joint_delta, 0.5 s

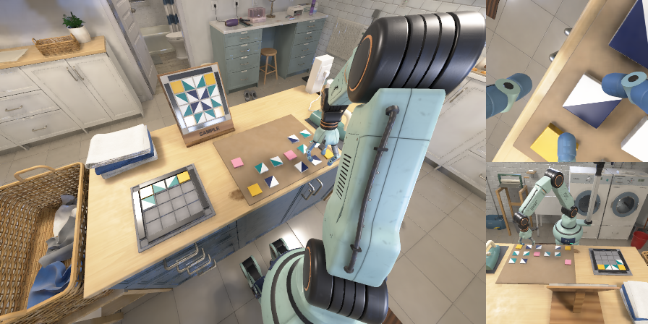R joints 44 23 104 -5 57 -43, 267 -335 54, -26 -1 -97, 97 2 -26, 66, tips 0 -41 147, 36 20 146, -36 20 147. Torso joints 222. Base. Camera 41 174 601, 53 -29 -79, -48 -88 0

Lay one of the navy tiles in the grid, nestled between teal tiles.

R495517508499475507499t500500500i500500500m500500500
